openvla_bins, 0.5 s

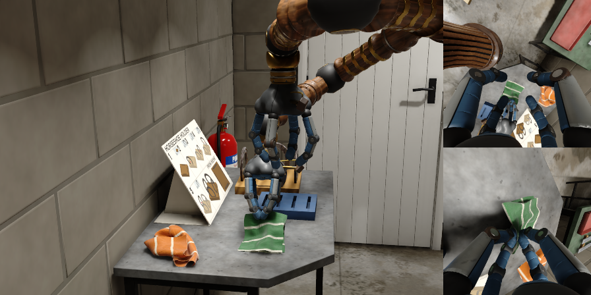R 121 200 1579, -7 98 -17, -83 -15 -54, 6, tips 0 -12 178, 13 5 179, 2 14 180, -11 -3 181. L 148 23 1256, 3 97 23, -48 22 -85, 65, tips 0 43 179, 42 0 178, 0 -42 179, -42 0 178. Base. Camera 682, -3 -97 -26

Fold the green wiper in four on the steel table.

137 155 172 128 128 128 0 128 128 128 128 128 128 128 128 128 128 128 128 128 128 128 128 128 128 85 128 128 128 128 128 128 128 128 128 128 128 128 128 128 128
